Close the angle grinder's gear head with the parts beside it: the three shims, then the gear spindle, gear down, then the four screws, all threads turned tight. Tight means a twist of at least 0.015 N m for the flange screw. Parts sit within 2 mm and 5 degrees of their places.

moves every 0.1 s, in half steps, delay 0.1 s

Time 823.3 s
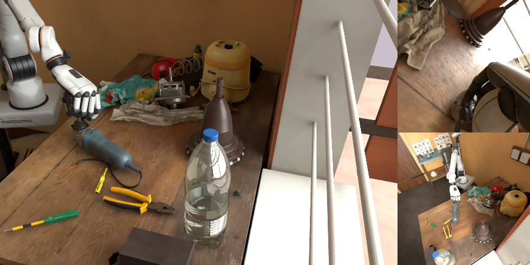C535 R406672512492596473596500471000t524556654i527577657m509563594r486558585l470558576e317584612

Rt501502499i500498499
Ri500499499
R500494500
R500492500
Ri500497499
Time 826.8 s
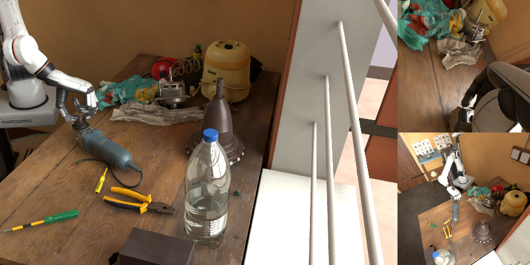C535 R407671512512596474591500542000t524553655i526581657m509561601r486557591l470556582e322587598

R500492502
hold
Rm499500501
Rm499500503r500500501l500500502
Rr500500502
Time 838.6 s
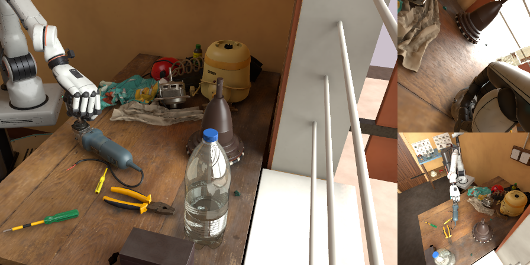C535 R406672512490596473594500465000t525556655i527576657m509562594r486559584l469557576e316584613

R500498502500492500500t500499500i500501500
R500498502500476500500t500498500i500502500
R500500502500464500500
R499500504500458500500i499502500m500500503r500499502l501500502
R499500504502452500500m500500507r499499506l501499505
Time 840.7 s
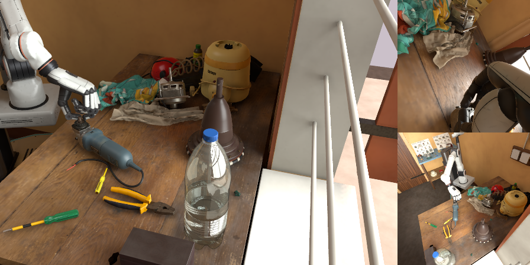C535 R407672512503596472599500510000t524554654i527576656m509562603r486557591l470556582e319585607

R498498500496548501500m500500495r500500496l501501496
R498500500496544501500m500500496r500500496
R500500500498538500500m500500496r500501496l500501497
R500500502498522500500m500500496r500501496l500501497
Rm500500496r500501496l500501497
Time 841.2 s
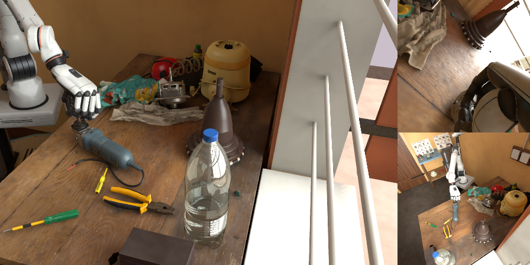C535 R407671512491596473595500470000t524555655i527576656m509562595r486557585l470557577e317584613

Rm500500496r500501496l500501497
hold
Rt500504498i500497499m500501499
R498500500500498500500t500501500i500499500m500500501r500500501l500500501
R498500501500492500500t500499500i500501500m500500502
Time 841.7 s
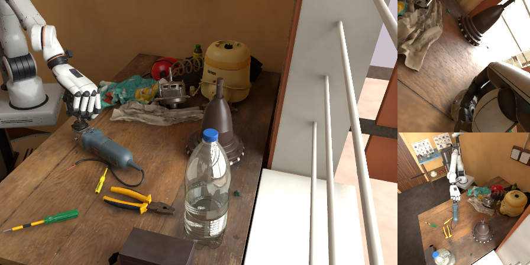C535 R407671512491596472595500469000t524555655i527576657m509562591r486558581l469558573e316584613

R498500501500476500500t500498500i500502500
R498500501500462500500i500502500r500500501
R500498502500454498500i500502500m500499503r500499503l500499502
R500498502502448499500i499502500m500499507r500497504l501497504
R500498502502446499500m500500509r500497505l500499503
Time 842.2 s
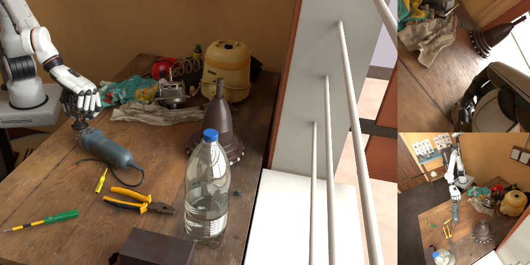C535 R407672513499595470600500499000t524553655i527579657m509561595r487557584l469558576e318585608

R500500500502444499500m500500504r500500503l500500502
R500500500502458499500m500500503r500500503l500500502
R500500500502482500500m499500503r500500503l500500502
R500498500502496500500l500500502
Rm500501503r499501502l501500502
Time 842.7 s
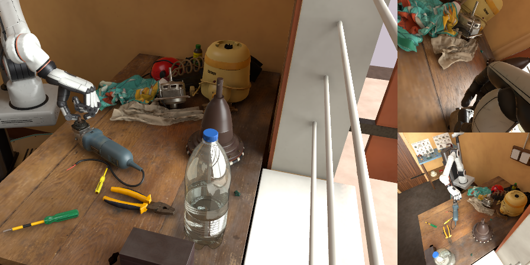C535 R407672513510595472594500534000t524553655i526581657m509561603r487555590l469556580e321586601

Rt500501500i500499500r499502504l501499505
Rt500506500i500495500l501499504
R500498502500504500500r500501502
R500498502500518500500t500500499i501494500
R502500500500538502500t500501498i500499499r500500499l500500499
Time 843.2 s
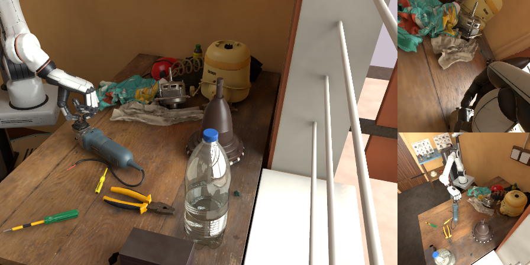C535 R407671512509596472595500531000t524556656i526577657m509562605r486557594l470556585e321586602

R502500500500550502500t501504497i501498497m500500497r500500496l500500497
R500498500498554500500t502507497i501497497m500499495l501500496
R500496502496552499500t501506497m500500495r500500496l501501496
R500496502496546499500m500500495r500500496l501501496
R500496500498542500500t501506497i501495497m500500496r500500496l501501497
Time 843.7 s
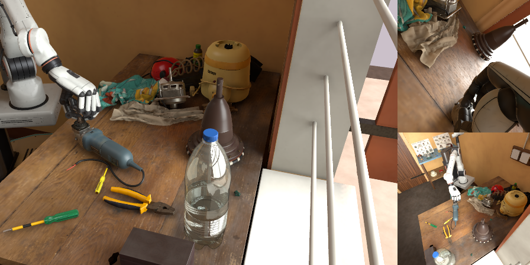C535 R406672512495596472599500485000t524556654i527577657m509562600r486557589l470556580e317584611

R500496500498530500500m500500496r500501496l500501497
Rm500500496r500501496l500501497
R500496500496502501500m500500496r500501496l500501497
Ri500495497m500500496r499501496l500501497
hold
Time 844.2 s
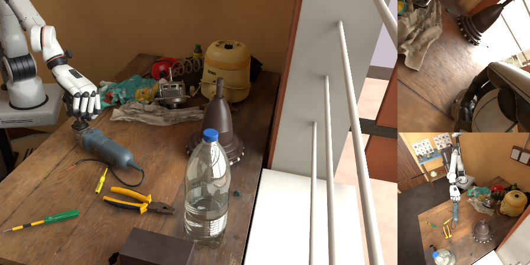C535 R406672512491596472595500468000t525556654i527577657m509562593r486558583l470558575e316584613

Rt501505498m500501498l500501498
Rt500502499i500498499m500501500l501500500
R500496502500498500500t500500499i501500500m500500502r501500501l500499501
R500498502500484500500t500499500i500501500m500499502
R499498504502468500500t500498500i500502500r500500501
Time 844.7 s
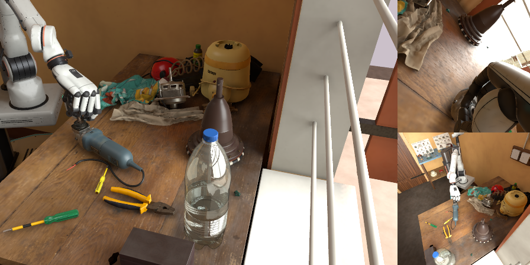C535 R406671512492595471596500473000t525555654i527577657m509562592r487558582l469558574e316584613

R499500504502458500500
R500500502500450498500t500499500i500502500m500500503r500499503l501498503
R500502502502446499500m500500508r500499503l501499505
R500500502502444499500m499500509r499501506l501499504
R500502502502448500500m499500508r499500506
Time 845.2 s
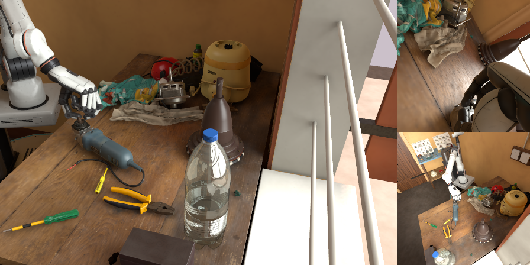C535 R407671513506595470598500520000t525553655i526580657m509561600r486557586l469557578e319585605

R500502502504466501500m500500503r500500506l500500502
Rm500501502r500500503l500500502
Rr500500502l500500502
R500500502l501500502
Ri500497500m500500502r500500502l501499504
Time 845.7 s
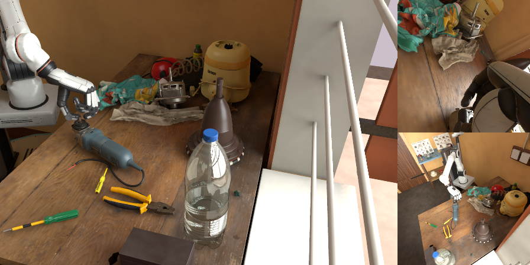C535 R407671513510596473594500534000t524552655i526580657m509562604r486557592l469556582e321587601

R500500502500502500500i500495500
R500500502500506500500i500495500m500500501r500500501
R500500500500526500500t500502499i500500499
R500498500498546500500t500504498i500499498m500500497r500500498l500501498
R500496502498554500500t501507497i501495497m500499495r500500496l501501496
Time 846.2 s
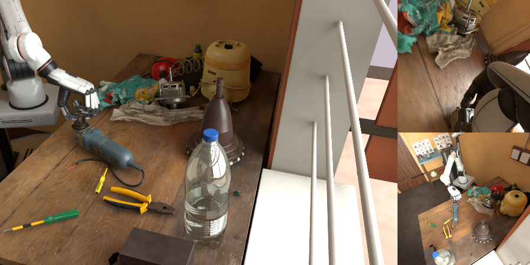C535 R407672512504596472599500516000t524554654i527576656m509562605r486557593l470556584e320586605

R500496500498552500500m500500495r500500496
R500498500498548500500m500500495r500500496l501501496
R498498500498544501500m500500495r500500496l501501497
R498498500496540501500m500500496r500501496l501501497
R500498500496526499500m500500496r500501496l500501497
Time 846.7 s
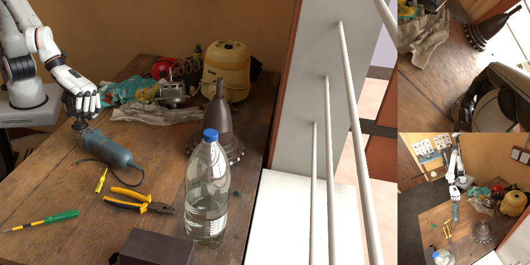C535 R406672512491596473596500471000t525554654i527576656m509561596r486557587l470557578e317584612

R500498502498510500500m500500496r500501496l500501497
Rm500500496r500501496l500501497
hold
Rt500505498i501496498m500501498r499501498l500501498
R498498501498498500500t500502499i500498499m500500501r500500501l500500501
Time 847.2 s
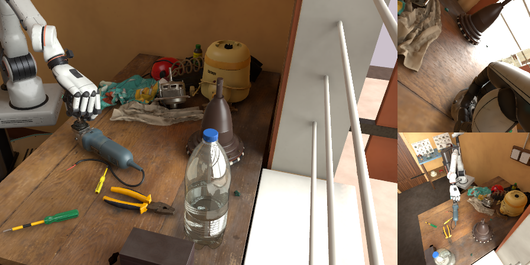C535 R406672512490596473594500467000t525554655i527576656m509562591r486559581l469559574e316584613

R498498501500494500500t500499500i500501500
R498500501500482500500t500498500i500501500
R498500501500466500500i500502500
R500498502500458500500t500499500i500502500m500500502r500499501l501499501
R501498502502452499500i499502500m500500505r500499503l501498503
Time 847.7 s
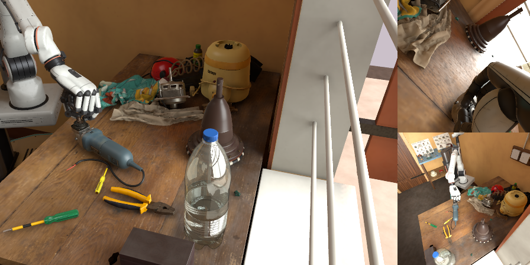C535 R407671512497595470599500489000t525553655i527579657m509561593r486558583l469558575e317584611

R500500502502448499500m500500508l501497504
R498500501502446499500m500500508r500499503l501497504
R500500502502450500500t500501500m500500506r499500503l501498504
R500500500502472500500r499500503l500500503
Rm499501502r500500503l500500502
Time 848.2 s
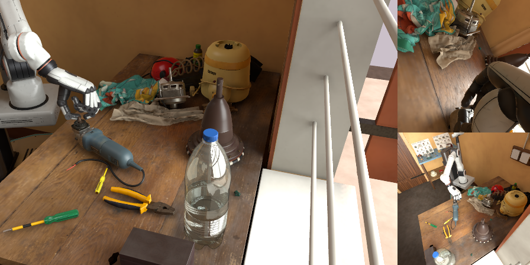C535 R407671513509595471595500532000t525553655i526580657m509561603r486557589l470555581e321586602

Rr500500503l500500502
Rr500500503l500501502
Rm500500501
Ri500499500m500500502r500500502l500501501
Ri501495500
R500498502500504500500t500500499
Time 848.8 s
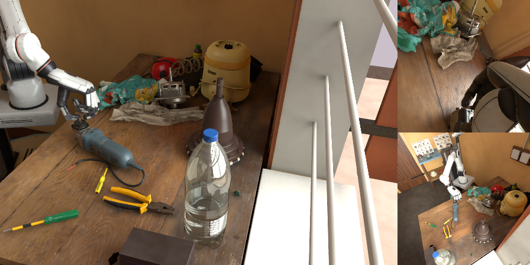C535 R407672513509596472595500532000t524553655i526580657m509561605r486557593l469556584e321586602

R500498502500520500500t500500499i501495500
R500498500500540500500t500502499i500499498m500501499r500500499
R500498500498550500500t500506498i500497497m500500496r500501496l501500497
R500498500498554500500t501508498i501496497m500500495r500500496l501501496
R500498500498550500500t501507498i501495498m500500495r500500496
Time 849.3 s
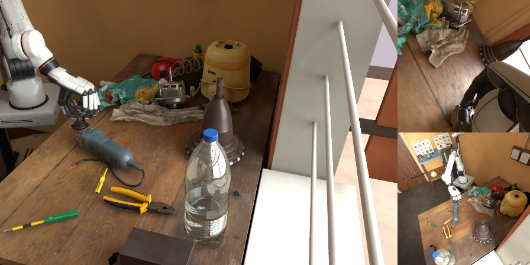C535 R407672512500596472600500501000t524554654i526576656m509562603r486557591l470556583e318585609

R500498500498546501500m500500495r500500496l501501496
R498498500498542501500m500500496r500500496
R500498500496528499500m500500496r500501496l500501497
Rm500500496r500501496l500501497
Rm500500496r500501496l500501497
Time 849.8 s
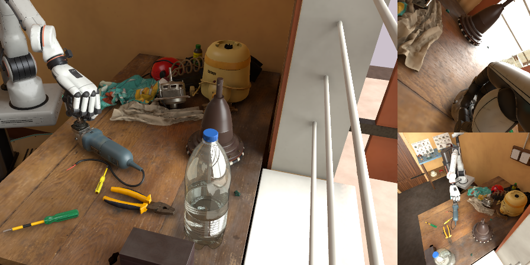C535 R406672512491596473594500466000t524555655i527576657m509562595r486558585l470558577e316584613

Rm500500496r499501496l500501497
Rt501505497i500496497r499501498
Rt500502499i500498499m500500501r500500501l501500500
R498498500500496500500t500499500i501500500l500499502
R498500501500482500500i500501500m500500502
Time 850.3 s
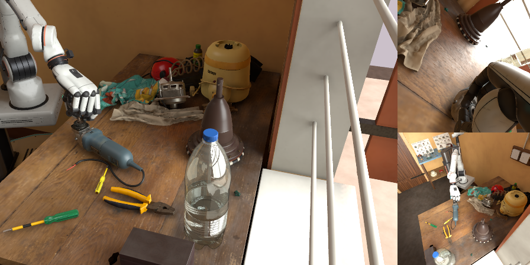C535 R406672512491596472594500467000t524555655i526577657m509562592r486558582l470559574e316584613

R497500503500468500500t500498500i500502500r500500501l500500501
R498500501502458500500t500499500
R500498502502450500500i500502500m500500501
R500500502502446499500m500500506r500498504l500499502
R500498502502444499500i499501500m500500509r500497505
